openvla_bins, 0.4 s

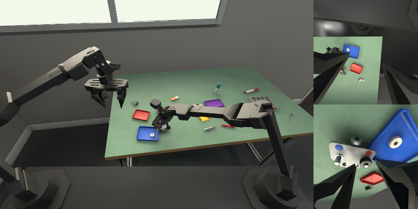R 11 114 856, -32 44 84, -70 48 -52, 40. L -173 1 580, 6 76 65, -99 -4 14, 66. Camera 712, 0 -73 -68

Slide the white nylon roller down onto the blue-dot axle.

122 122 108 122 127 116 153 128 128 128 128 128 128 255
